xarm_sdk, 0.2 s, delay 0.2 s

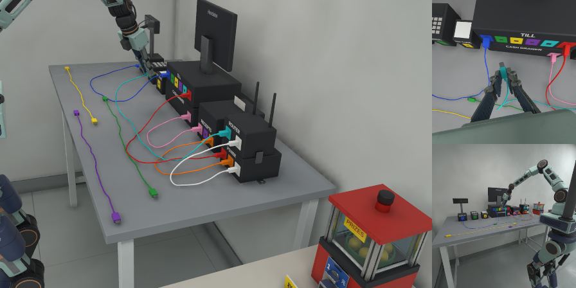R 610 255 1026, 41 17 -90, 39 -92 0, 15. Base. Camera 156 -1297 1547, 40 79 -46, 91 -41 8
arm.set_servo_cartesian([609.8, 254.7, 1025.8, -179.8, -26.3, 22.6])
arm.set_gripper_position(92)
base.move(0.0, 0.0, 0.0)

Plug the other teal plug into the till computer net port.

arm.set_servo_cartesian([623.5, 170.7, 1014.4, -180.3, -26.3, 6.0])
arm.set_gripper_position(0)
